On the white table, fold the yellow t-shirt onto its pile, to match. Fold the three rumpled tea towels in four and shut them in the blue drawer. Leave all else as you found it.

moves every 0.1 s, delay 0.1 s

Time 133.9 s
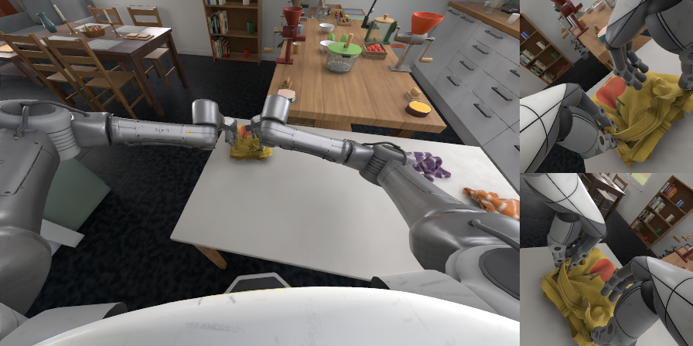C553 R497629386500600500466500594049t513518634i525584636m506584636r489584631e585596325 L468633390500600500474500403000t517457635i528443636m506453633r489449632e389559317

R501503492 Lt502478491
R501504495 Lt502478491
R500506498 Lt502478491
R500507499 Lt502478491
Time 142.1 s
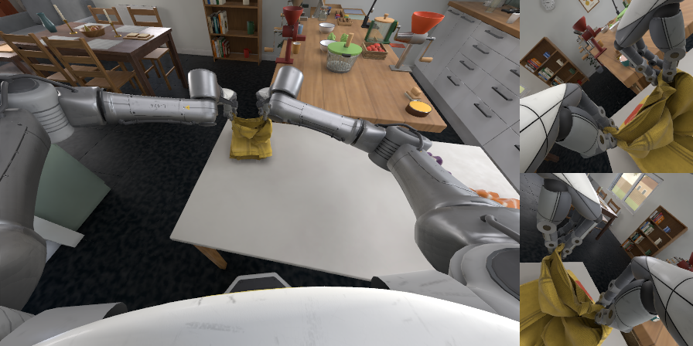C553 R502609407499599517458484589001t517540636i525556636m507557637r489551632e587583330 L469609406499599517474516405000t517457635i527443637m506452633r489449632e392548319

R501487515504500501500t503526490 L499487513504500501500t502478491
R500487516504500501500t503526490 L499488514504500501500t502478491
R500488516504500500500t503526490 L499488515504500500500t502478491
R500489516504500500500t503526490 L499489515504500500500t502478491
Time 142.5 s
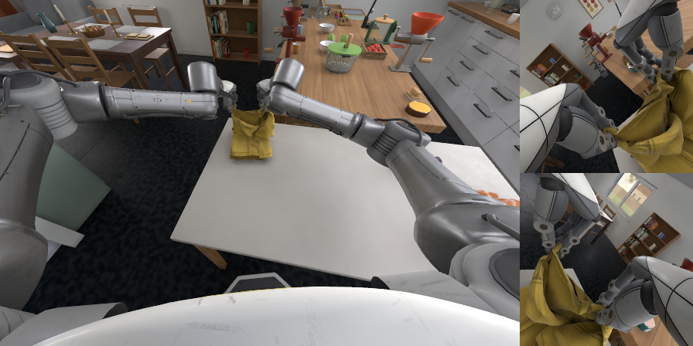C553 R502605415498597522458479588001t517540636i525556636m507557637r489551632e585581331 L468605412498598522474521406000t517457635i527443637m506452633r489449632e394547320

R499488517504500500500t503526490 L498489516504500500500t502478491
R499489517504500501500t503526490 L498489516504500500500t502478491
R499491516504500501500t503526490 L498490515504500501500t502478491
R499492514504500500500t503526490 L499492513504500501500t502478491
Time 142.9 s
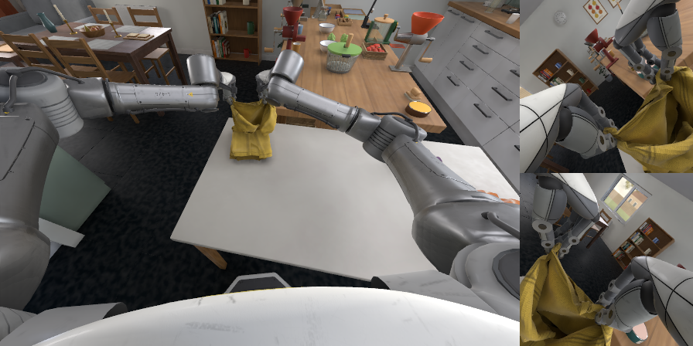C553 R502601423497596527458474587001t517540636i525556636m507557637r489551632e582578333 L468600420498596527474525407000t517457635i527443637m506452633r489449632e397547322

R499493510503500500500t503526490 L499494510503500500500t502478491
R499495507502500500500t503526490 L499495506502500500500t502478491
Rt503526490 Lt502478491
R500498500501500500500t503526490 L500498500t502478491
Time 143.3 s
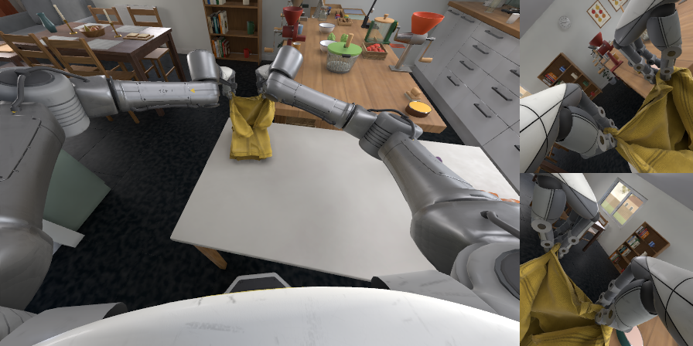C553 R501598427498595530457472586001t517540636i525556636m507557637r489551632e580577334 L467598424497595530473528408000t517457635i527443637m506452633r489449632e399548322

Rt503526490 Lt502478491
Rt503526490 Lt502478491
Rt503526490 Lt502478491
Rt503526490 Lt502478491
